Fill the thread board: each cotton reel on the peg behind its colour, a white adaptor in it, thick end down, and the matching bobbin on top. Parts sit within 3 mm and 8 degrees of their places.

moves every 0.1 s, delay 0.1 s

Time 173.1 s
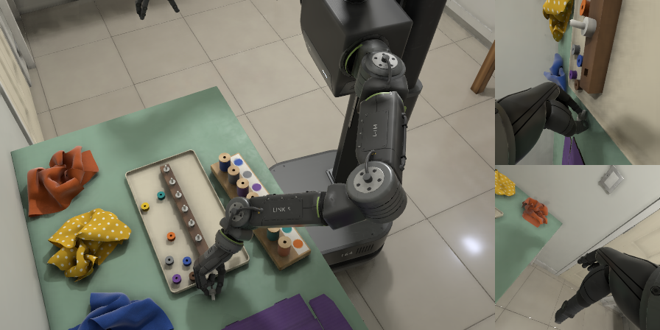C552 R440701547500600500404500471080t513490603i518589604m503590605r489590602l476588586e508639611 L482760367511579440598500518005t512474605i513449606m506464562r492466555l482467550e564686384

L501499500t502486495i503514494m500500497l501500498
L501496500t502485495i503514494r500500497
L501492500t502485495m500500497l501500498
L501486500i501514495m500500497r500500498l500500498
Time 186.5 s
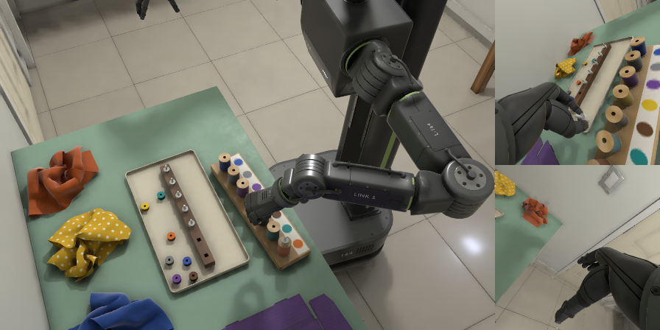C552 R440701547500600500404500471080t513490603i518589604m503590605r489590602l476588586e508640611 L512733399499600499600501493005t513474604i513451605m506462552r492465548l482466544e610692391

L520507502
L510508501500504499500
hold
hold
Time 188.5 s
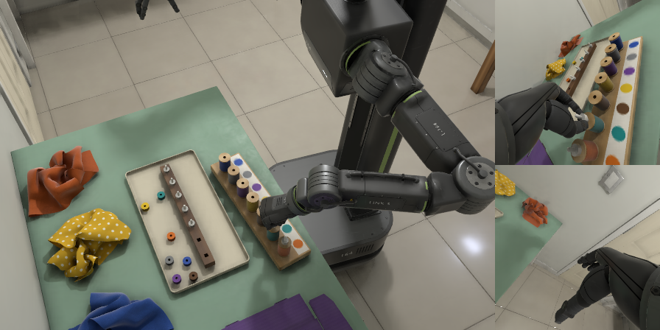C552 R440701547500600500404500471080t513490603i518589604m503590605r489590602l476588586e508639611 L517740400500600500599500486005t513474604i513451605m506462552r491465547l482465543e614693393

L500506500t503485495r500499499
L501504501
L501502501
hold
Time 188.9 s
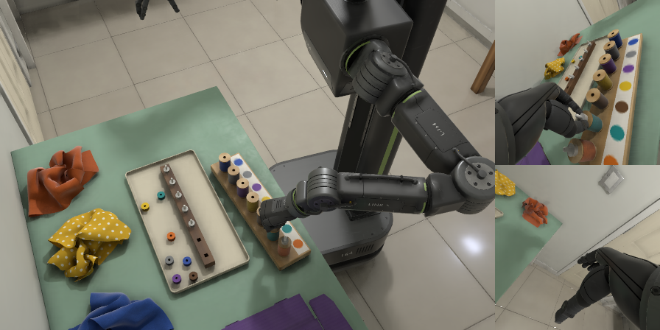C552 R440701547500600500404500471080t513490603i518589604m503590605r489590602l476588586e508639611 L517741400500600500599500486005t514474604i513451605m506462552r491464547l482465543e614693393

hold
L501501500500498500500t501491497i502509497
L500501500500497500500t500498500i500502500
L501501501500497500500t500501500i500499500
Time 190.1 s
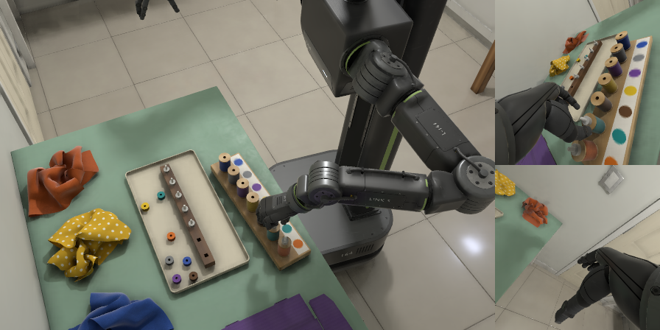C552 R440701547500600500404500471080t513490603i518589604m503590605r489590602l476588586e508639611 L516736400500600500600500496023t513485605i513436605m506463558r491466552l482467547e614693393

L461484507500494500500m499500504r500500502l500500502
L448496509500493500500i500501500
L443504510500493500500l500500501
L443510511500493500500r500500502l500500501
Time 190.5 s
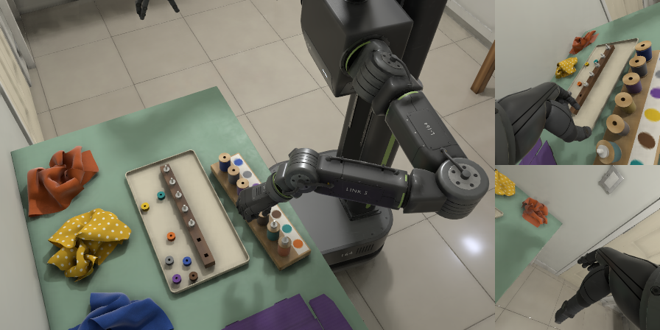C552 R440701547500600500404500471080t513490603i518589604m503590605r489590602l476588586e508639611 L498733402501600500600499505022t512485605i513437605m505463562r492466554l482467549e597685386

L443513511500493501500e432476491
L444517511499493501500
L445519510499493501500l501500501
L451521509499493501500
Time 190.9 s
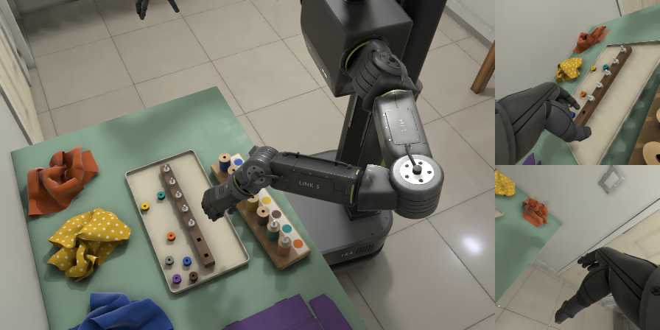C552 R440701547500600500404500471080t513490603i518589604m503590605r489590602l476588586e508639611 L481738405501600500599499512022t512485605i513437605m505463562r492466555l482467550e574678383

L458521508500493501500
L468520506500493502500
L478518504499494502500
L489514503499496501500
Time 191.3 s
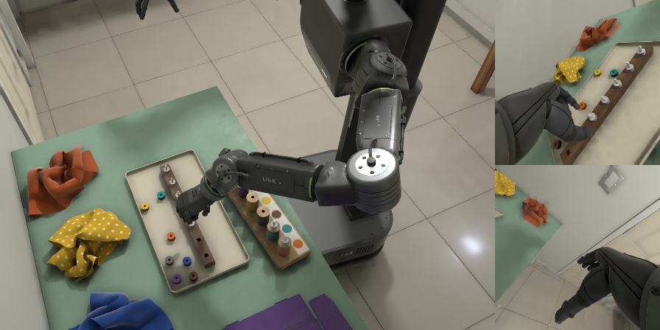C552 R440701547500600500404500471080t513490603i518589604m503590605r489590602l476588586e508639611 L468746408500600500598500520022t512485605i513437605m505463562r492466555l482467550e559678385

L496510501
hold
hold
hold
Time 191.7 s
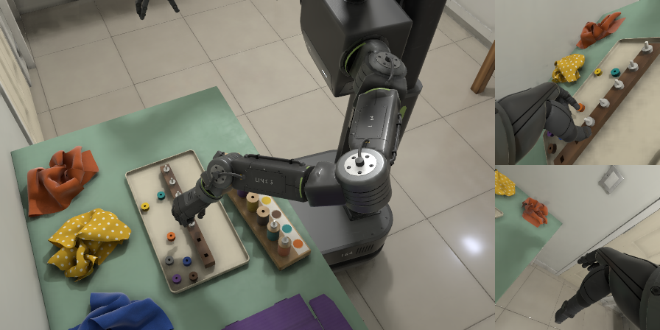C552 R440701547500600500404500471080t513490603i518589604m503590605r489590602l476588586e508639611 L468748408500600500598500521022t512485605i513437605m505463562r492466555l482467550e557679386

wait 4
L501508501t500495500i500505500
L501516501
L501519501t500495500
L500515500t500495500i500505500
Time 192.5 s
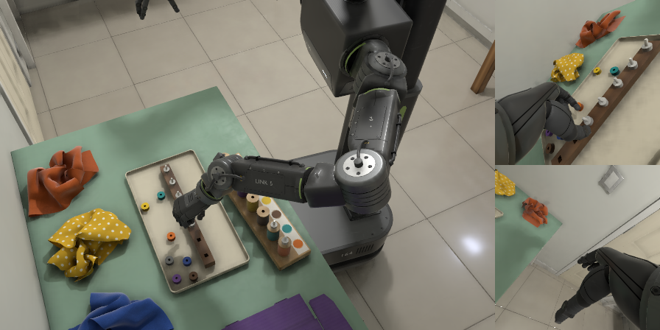C552 R440701547500600500404500471080t513490603i518589604m503590605r489590602l476588586e508639611 L468751408500600500598500521016t512481605i513440605m505463562r492466555l482467550e556680386

Lt500495500i500505500
L501503501t500495500i500505500
Lt500495500i500505500
Lt500495500i500505500
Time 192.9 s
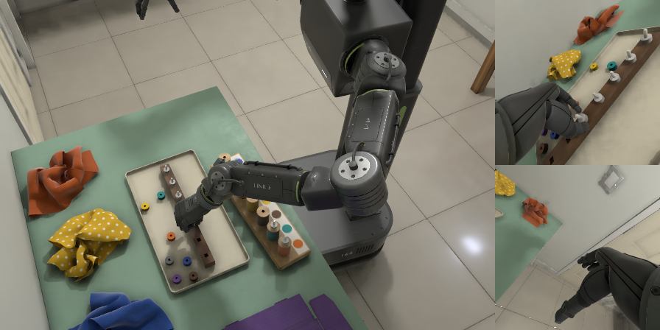C552 R440701547500600500404500471080t513490603i518589604m503590605r489590602l476588586e508639611 L468754408500600500598500521008t513475605i513446605m505463562r492466555l482467550e555681386

Lt500495500i500505500
Lt500500499
L500498500t501493498i501506498
L500496500t501488496i502511496m500500497r500500498l500500498
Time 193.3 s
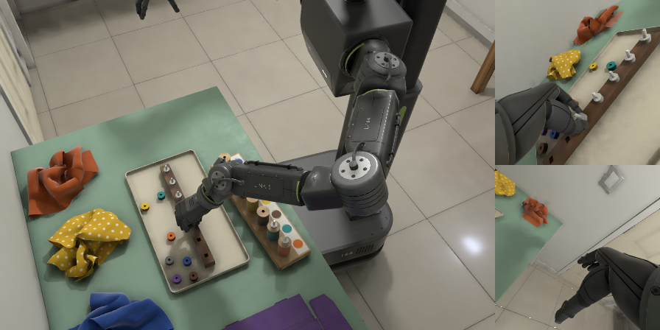C552 R440701547500600500404500471080t513490603i518589604m503590605r489590602l476588586e508639611 L468754408500600500598500521006t512474605i513448606m505463562r492466555l482467550e555681386

L501491500t502483494i503514494e501493500
L501488500r500500498
L501485500m501500497r500500498l501500498
L501483501t501485495i501514495r500500498
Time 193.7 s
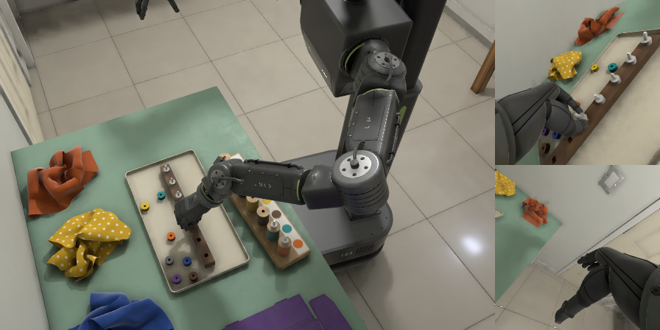C552 R440701547500600500404500471080t513490603i518589604m503590605r489590602l476588586e508639611 L468751408500600500598500521003t513472604i515449605m505463559r492466553l482467548e556679386

L503480501500503500500m500500497r500500498l501500498
L508478501500507500500
L520477501500510500500t502486495m500500497r500500498l500500498
L535478502500512500500
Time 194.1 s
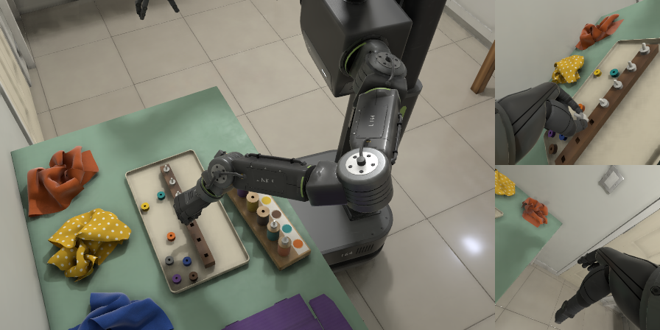C552 R440701547500600500404500471080t513490603i518589604m503590605r489590602l476588586e508639611 L470744408500600500599500515003t512472604i513449605m505463556r492466551l483467546e560677385

L549478502500513500500
L559478503501513500500m500500498r500500498l500500498
L564480504501514500500
L565482504501514499500
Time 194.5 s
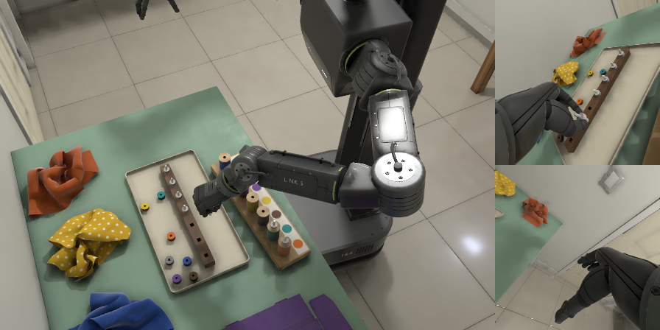C552 R440701547500600500404500471080t513490603i518589604m503590605r489590602l476588586e508639611 L485737409500600500600500502003t512472604i513449605m506463554r492466549l482467544e581680383

L561487504500514499500
L554491503500513499500i503515494m500499499r500499499l500499500
L543498503500512499500e544520514
L532503502501511499500e533517512
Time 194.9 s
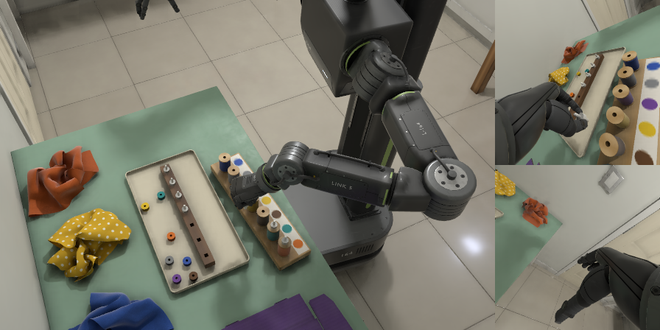C552 R440701547500600500404500471080t513490603i518589604m503590605r489590602l476588586e508639611 L505733410499600499599501486004t512472604i514449605m506462553r492466548l482466543e602688387

L519507502501508499500e517513508
L510507501e507506504
L503505501
hold
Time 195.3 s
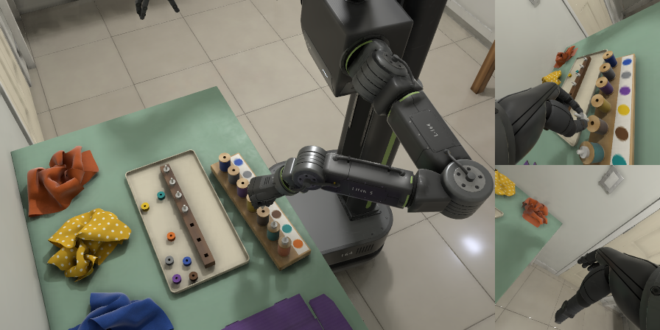C552 R440701547500600500404500471080t513490603i518589604m503590605r489590602l476588586e508639611 L511735410500600500598500478004t512472604i514449605m506462552r492465548l482466543e607691389

Lt503485496r500499499l500499499
L501499500
hold
hold
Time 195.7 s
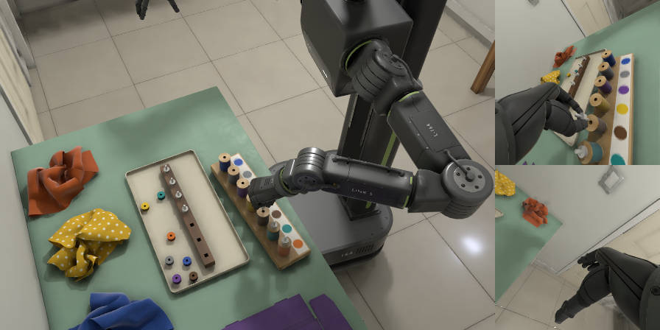C552 R440701547500600500404500471080t513490603i518589604m503590605r489590602l476588586e508639611 L511735410500600500597500478004t513472605i514450605m506462552r492464547l482465543e607691389

hold
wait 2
L501501501
L502503500
L502505500
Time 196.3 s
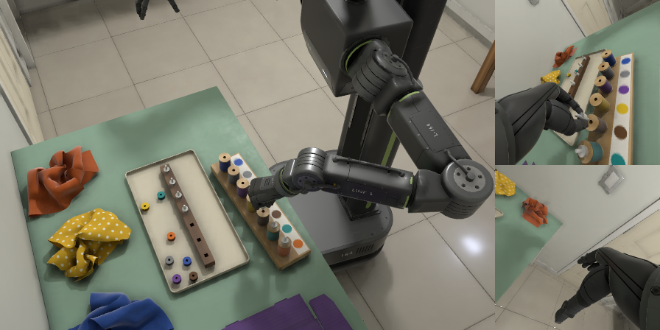C552 R440701547500600500404500471080t513490603i518589604m503590605r489590602l476588586e508639611 L511736410500600500598500478004t513472605i514450605m506462552r492464547l482465542e607691389

L502506500
L501505500
L501504500
L500503500
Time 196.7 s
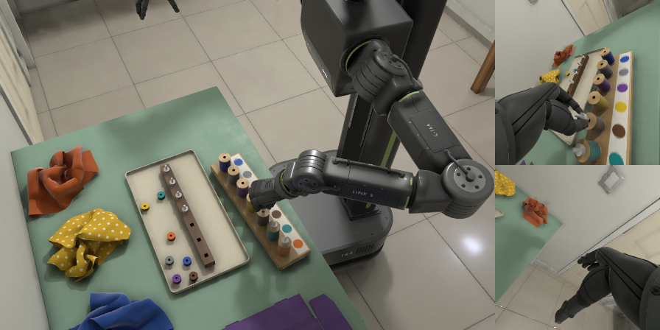C552 R440701547500600500404500471080t513490603i518589604m503590605r489590602l476588586e508639611 L512738410500600500598500478004t513472605i514450605m506462552r492464547l482465542e607691390

L501504501t503485495i501514495
L501506501
L501507501
L500507500
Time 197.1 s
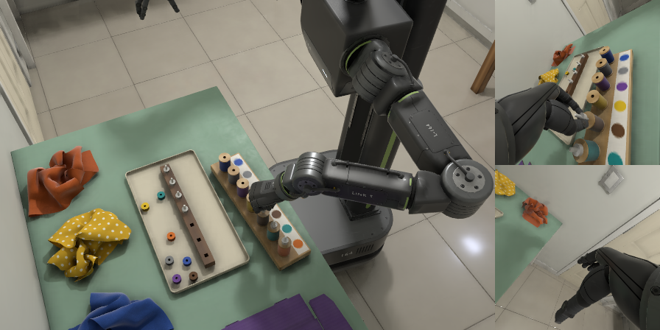C552 R440701547500600500404500471080t513490603i518589604m503590605r489590602l476588586e508639611 L512739410500600500597500478004t514472605i513449605m506462552r492464547l482465542e607691390

L500506500
L501505500
hold
L501499501
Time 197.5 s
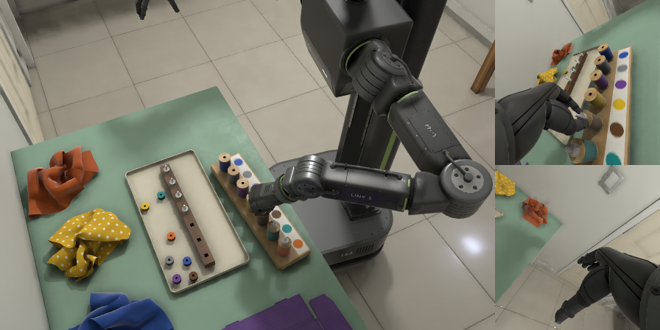C552 R440701547500600500404500471080t513490603i518589604m503590605r489590602l476588586e508639611 L512741410500600500597500478004t515472605i513449605m506462552r492464547l482465542e607691389

hold
Lt500485495
hold
hold
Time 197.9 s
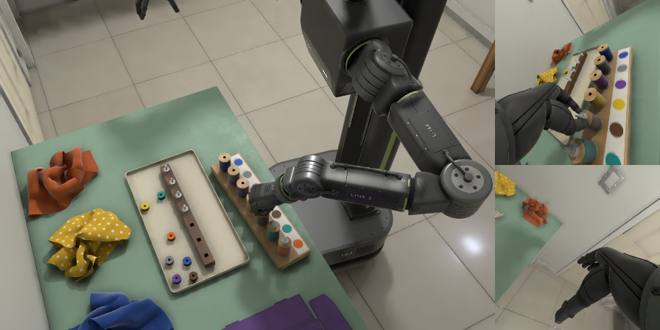C552 R440701547500600500404500471080t513490603i518589604m503590605r489590602l476588586e508639611 L512741410500600500597500478004t514472605i513449605m506462552r492464547l482465542e607691389

hold
Lt500486495
L501500500500498500500t500493498i501507498
L501500500500497500500t501500500i500499500
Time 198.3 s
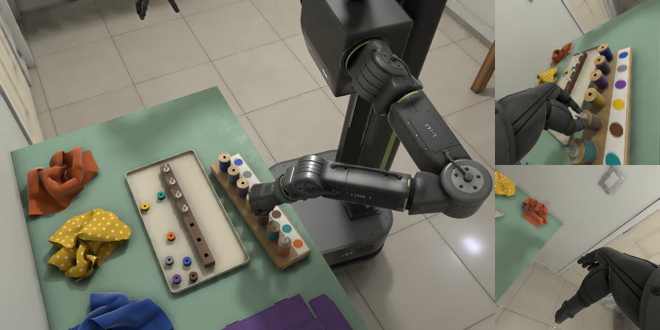C552 R440701547500600500404500471080t513490603i518589604m503590605r489590602l476588586e508639611 L512741410500600500598500478004t514472605i513449605m506462552r492464547l482465542e607691389

L501500500500497500500t500501500
L501500500500497500500t500502500i500498500
L501500501500497500500t500502500i500498500
L501498501500496500500t500503500i500497500
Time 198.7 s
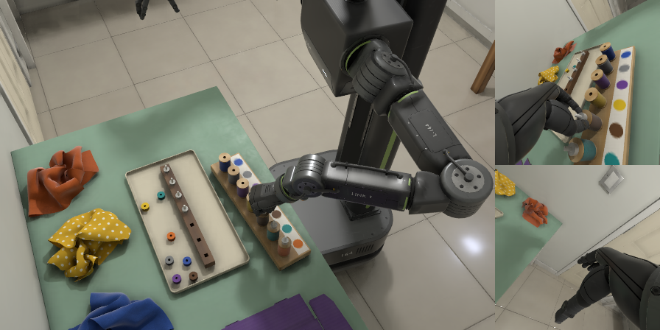C552 R440701547500600500404500471080t513490603i518589604m503590605r489590602l476588586e508639611 L512741410500600500598500482008t514475605i513447605m506462552r492464547l482465542e607691390

L500493501t499508500i499490500m500500502r500502502l500501501
L499485501t499509500i500488500m500501506r500502505l500502504
L495476501499496500500i500492500m500501507r500501504l500501503
L487470503499493500500i500498500r500500503l501501505
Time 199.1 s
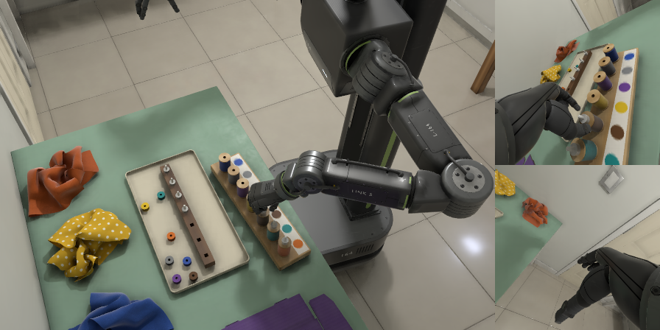C552 R440701547500600500404500471080t513490603i518589604m503590605r489590602l476588586e508639611 L511736410500600500599500487021t513484605i513436605m506463558r492466551l482466546e607690389

L469477506500490500500m500500505r500500502
L451489509500490500500i500501500l501501503
L438502511500490500500r500500502
L433511513500489501500l500500502
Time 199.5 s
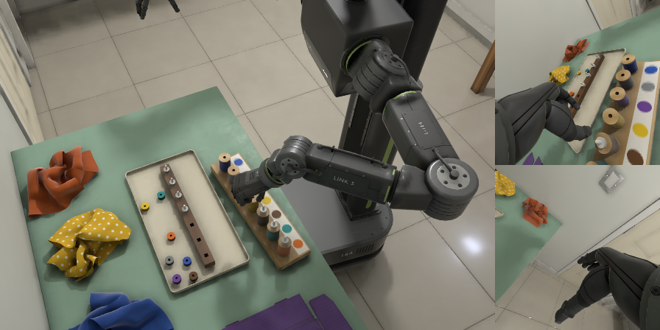C552 R440701547500600500404500471080t513490603i518589604m503590605r489590602l476588586e508639611 L494733412501600500600499499022t513485605i513437605m506463562r492466553l482467549e590683384

L433517513500489501500r500500502l500500501e417473499
L435520513500489502500
L441522512499489502500r500500502
L449523510499489501500
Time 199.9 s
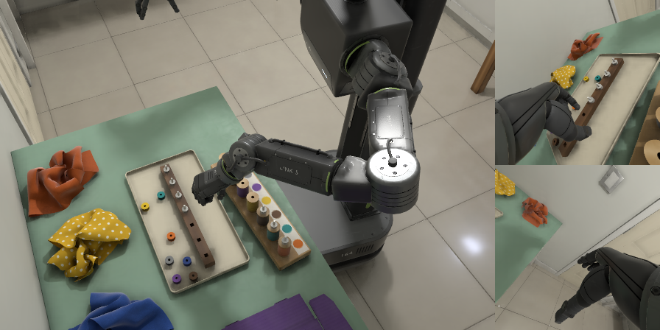C552 R440701547500600500404500471080t513490603i518589604m503590605r489590602l476588586e508639611 L475739416501600500599499510022t513485605i513437605m506463562r492466555l482467550e563675385

L461523508499490501500
L473521505500491501500
L486516503
L494511501
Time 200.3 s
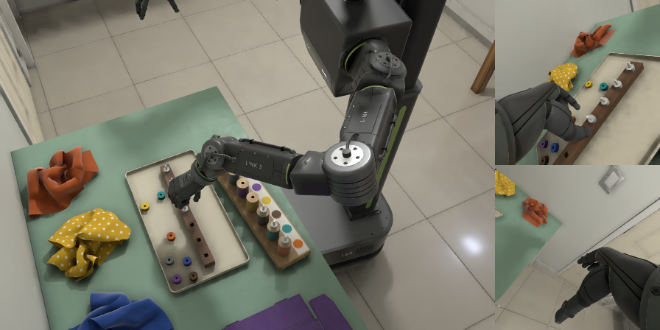C552 R440701547500600500404500471080t513490603i518589604m503590605r489590602l476588586e508639611 L463746418501600500598499520022t513485605i513437605m506463562r492466556l482467550e549677388

L499506500
hold
L501501500
hold
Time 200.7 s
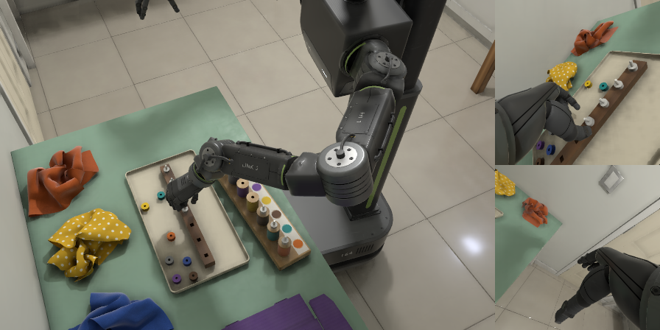C552 R440701547500600500404500471080t513490603i518589604m503590605r489590602l476588586e508639611 L463748418500600500598500521022t513485605i513437605m506463562r492466556l482467550e548677389

hold
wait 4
L501508500t500494500i500505500
L500516500
L500518500t500494500i500505500
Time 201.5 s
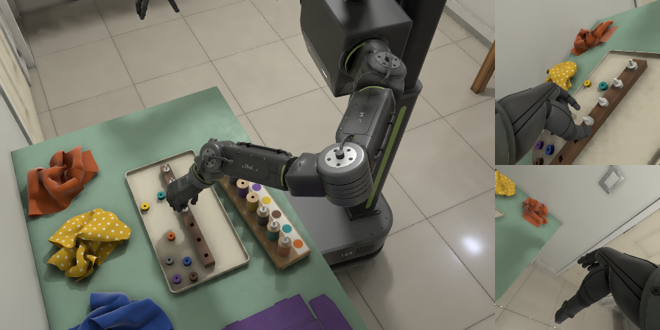C552 R440701547500600500404500471080t513490603i518589604m503590605r489590602l476588586e508639611 L463750418500600500598500521016t513481605i513440605m506463562r492466556l482467550e548679389

L500514500t500494500i500505500e493504503
L501508500t500495500i500505500
Lt499495500i500505500
Lt499494500i500505500
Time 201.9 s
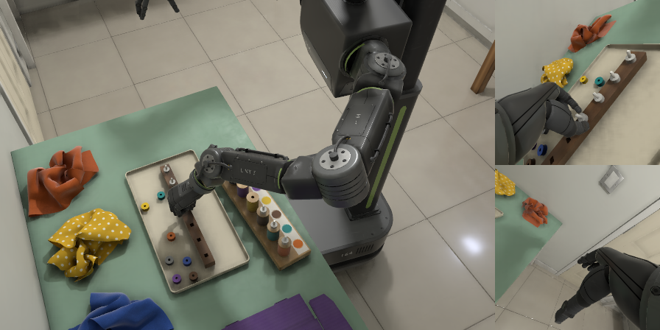C552 R440701547500600500404500471080t513490603i518589604m503590605r489590602l476588586e508640611 L463754418500600500598500521008t513475605i513446605m506463562r492466556l482467550e547680389

Lt499498500i500505500
Lt500499499i501505500
Lt501494498i501504499
L501498500t501487496i501509497m500501498r500500498l500500499
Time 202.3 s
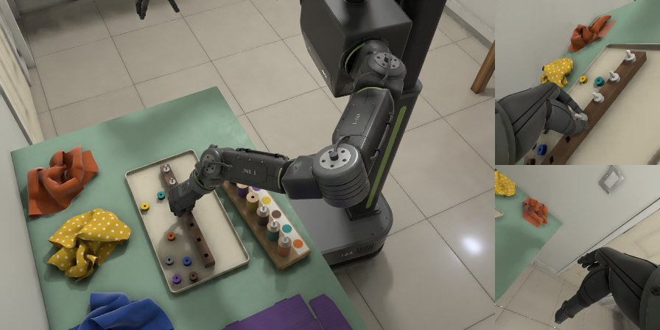C552 R440701547500600500404500471080t513490603i518589604m503590605r489590602l476588586e508640611 L463754418500600500598500521005t513474605i513449606m506463562r492466556l482467550e547680389

L501495501t502482494i502513494m500500497l500500498
L501491501t501482494i502515494r500500497l501500498
L501488501m500500497l501500498
L501486500m500500497r500500498l501500498
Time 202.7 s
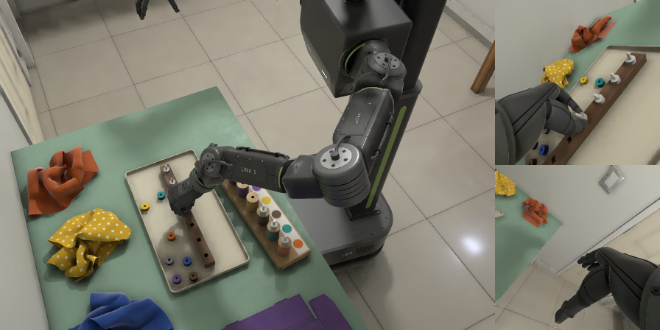C552 R440701547500600500404500471080t513490603i518589604m503590605r489590602l476588586e508640611 L463752418500600500598500521003t512472604i513449605m506463559r492466553l483467548e547679389

L501483500t502484495r500500498l500500498
L503480500500503500500m500500497r499500498l500500498
L507478500500507500500
L519477501500510500500m500500498r500500498l500500498
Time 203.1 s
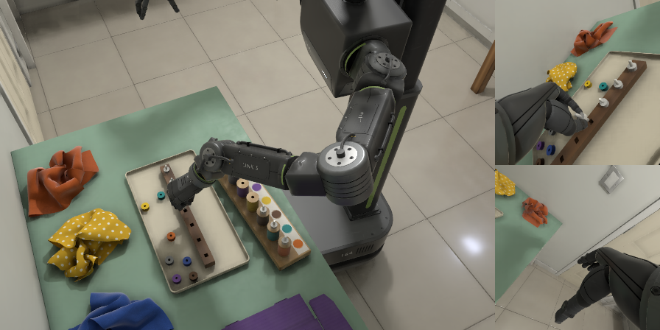C552 R440701547500600500404500471080t513490603i518589604m503590605r489590602l476588586e508640611 L463746418500600500598500518003t512472605i513449605m506463556r492466551l483467546e550676388

L533478502500512500500m500500498r500500498
L548478503500513500500e547496488
L557479503500513500500
L562480503500513500500t503484495m500499499r500499499l500499499
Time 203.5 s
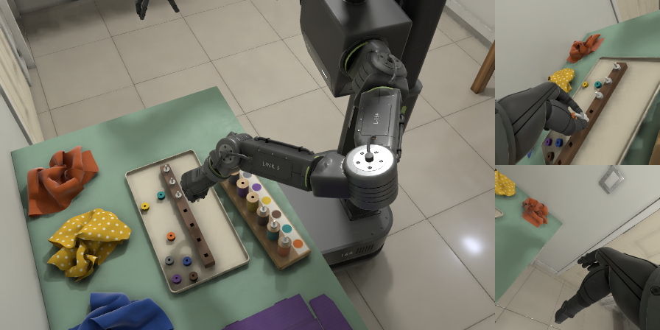C552 R440701547500600500404500471080t513490603i518589604m503590605r489590602l476588586e508639611 L477738419499600500600501504003t512472605i513449605m506463554r492467549l482467544e565675384

L563483504500513499500
L560486504501514499500
L554491504501514499500
L543498503501513499500r500499499l500499500
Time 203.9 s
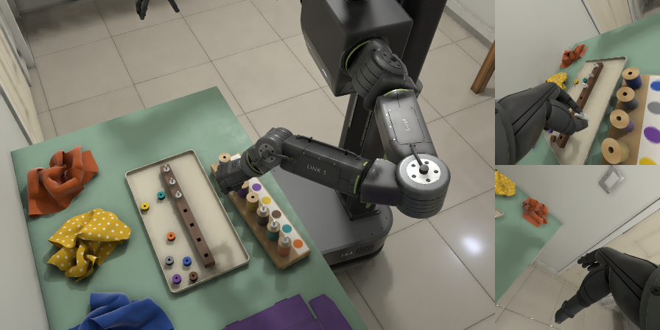C552 R440701547500600500404500471080t513490603i518589604m503590605r489590602l476588586e508639611 L497733420499600500599501488004t513472605i513449605m506462553r492466548l482466543e588681384

L531504502500511499500
L518507501500507499500
L509507500
hold
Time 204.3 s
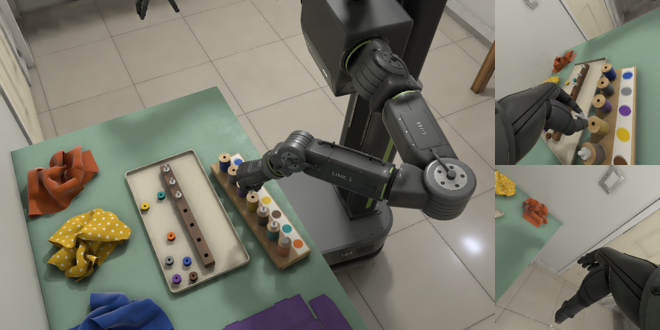C552 R440701547500600500404500471080t513490603i518589604m503590605r489590602l476588586e508639611 L505735420500600500598500478004t513472605i513449605m506462553r492465548l482465543e596685386

L501502501
hold
hold
hold
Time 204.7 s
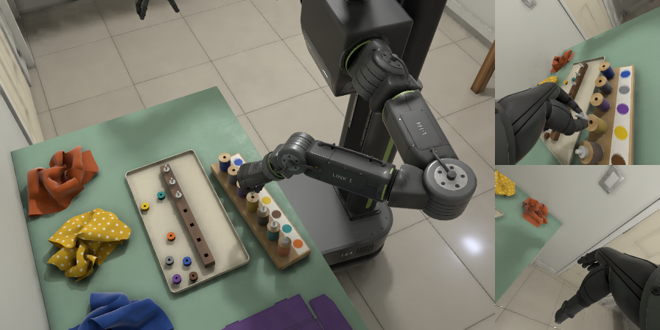C552 R440701547500600500404500471080t513490603i518589604m503590605r489590602l476588586e508639611 L505735420500600500598500478004t513472605i513449605m506462553r492465548l482465543e596685385

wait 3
L502501500
L502503500
L502505500
L502505500
L501505500
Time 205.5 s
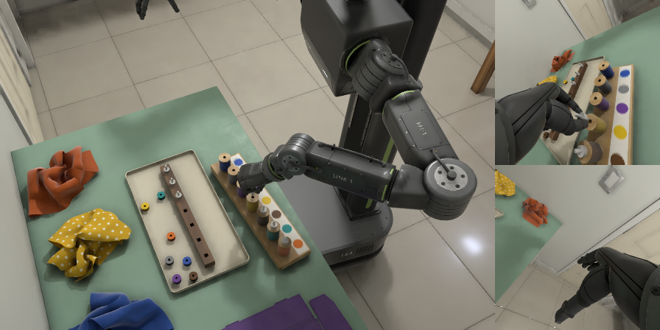C552 R440701547500600500404500471080t513490603i518589604m503590605r489590602l476588586e508639611 L505737420500600500598500478004t513472605i513449605m506462553r492465548l482465543e597686386

L501504500
L501504500
L501505501
L501506501
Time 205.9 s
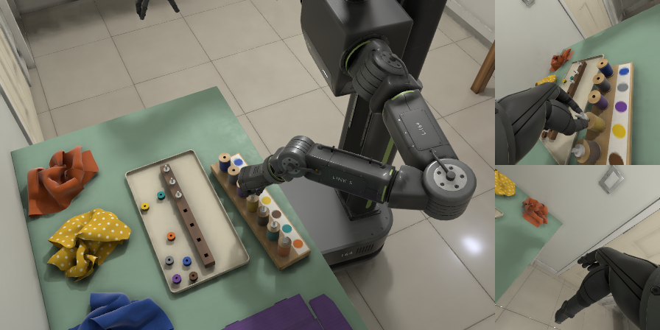C552 R440701547500600500404500471080t513490603i518589604m503590605r489590602l476588586e508639611 L506738420500600500598500478004t513472605i513449605m506462553r492465548l482465543e597686386

L501506501
L501506500
L501506500
L501505500
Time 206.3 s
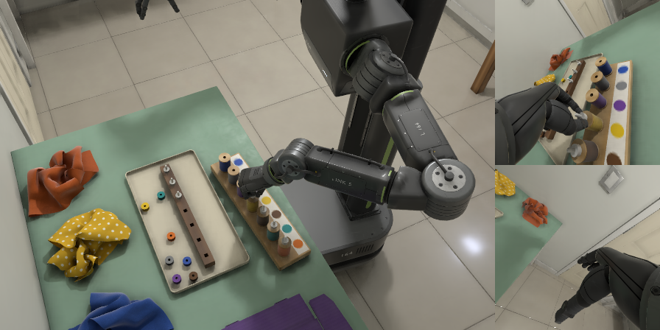C552 R440701547500600500404500471080t513490603i518589604m503590605r489590602l476588586e508639611 L506741420500600500598500478004t513472605i513449605m506462553r492465548l482465543e596686385

hold
hold
L501499500
hold
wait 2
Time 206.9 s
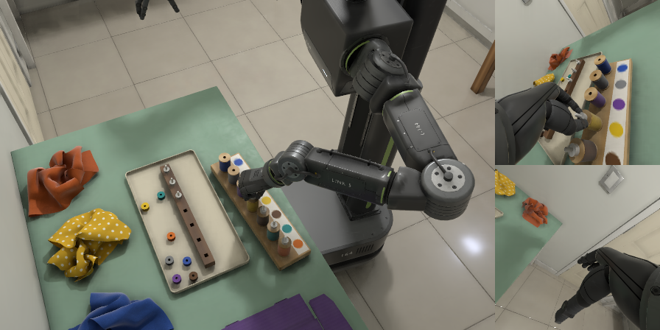C552 R440701547500600500404500471080t513490603i518589604m503590605r489590602l476588586e508639611 L506741420500600500598500478004t513472605i513449605m506462553r492465548l482465543e596686385

hold
L500500501
Lt501489497i502510497r500499499
L500500501500499500500t500497499i500502499r500499500
L501500500500497500500t500501500i500499500r500501500
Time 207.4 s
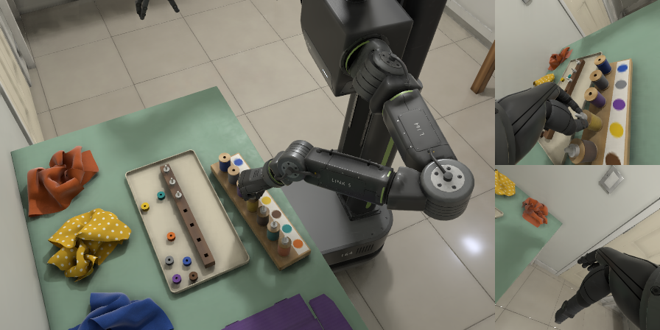C552 R440701547500600500404500471080t513490603i518589604m503590605r489590602l476588586e508639611 L505741420500600500598500478005t513473605i513449605m506462553r492464547l482465543e596686385

L501500500500497500500t500501500i500499500r500501500
L501500500500497500500t500502500i500498500
L501500500500497500500t500502500i499497500
L501497501500496500500t500508499i499492500m500500502r500500502l500500501
